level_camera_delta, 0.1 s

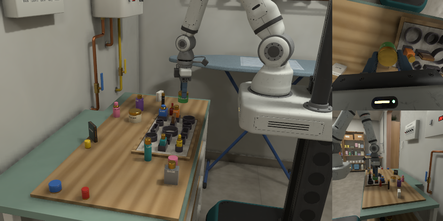R 87 421 1277, 0 100 1, 5 1 -100, 44. Base. Camera 544, 1 37 93, 100 -2 0

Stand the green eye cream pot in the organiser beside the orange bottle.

R514494448500500500498 B500500500
